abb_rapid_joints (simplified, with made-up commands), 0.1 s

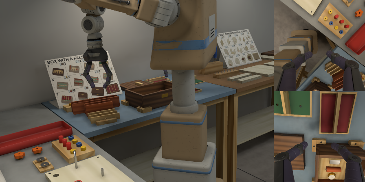R joints 82 94 -113 112 -60 -10 -39, 190 -526 928, 0 1 -100, -80 59 1, 58, tips 0 -38 146, 0 37 147. L joints 114 36 -113 133 -71 8 7, 290 238 1075, 0 0 -100, 100 3 0, 34, tips 0 26 146, 0 -25 147. Torso joints 634. Base. Camera -277 1333 1381, 34 -90 -27, -94 -33 -7
T_ROB_R: MoveAbsJ [81.6,94.2,-113.1,111.8,-59.9,-10.4,-38.9], v10, fine, tool0;
T_ROB_R: g_MoveTo 57.9;
T_ROB_R: Set_thumb [0.0,-37.6,145.8];
T_ROB_R: Set_index [0.0,36.9,146.6];
T_ROB_L: MoveAbsJ [114.5,35.6,-113.1,133.3,-70.8,8.4,6.9], v10, fine, tool0;
T_ROB_L: g_MoveTo 34.1;
T_ROB_L: Set_thumb [0.0,25.8,146.5];
T_ROB_L: Set_index [0.0,-24.9,146.8];
Set_torso [634.5];
Set_base [0.0,0.0,0.0];

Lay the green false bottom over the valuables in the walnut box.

T_ROB_R: MoveAbsJ [79.5,95.4,-112.9,101.0,-56.5,-5.3,-49.2], v500, fine, tool0;
T_ROB_R: g_MoveTo 58.3;
T_ROB_R: Set_thumb [0.0,-38.1,145.9];
T_ROB_R: Set_index [0.0,37.2,146.6];
T_ROB_L: g_MoveTo 34.0;
T_ROB_L: Set_index [0.0,-25.0,147.0];
Set_base [0.1,0.1,0.0];
